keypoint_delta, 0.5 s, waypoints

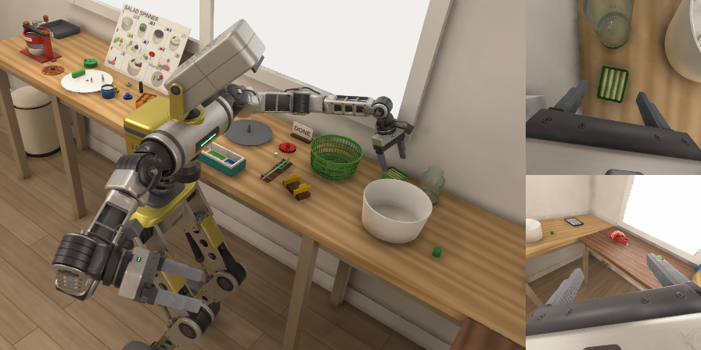R -66 701 582, 96 28 -5, 7 -42 -91, 110. L 535 986 1427, 37 91 -16, -76 20 -62, 85. Base. Camera 1081, 5 60 80, 100 -8 0

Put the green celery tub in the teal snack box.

L514538497504499503494503496 B500500500
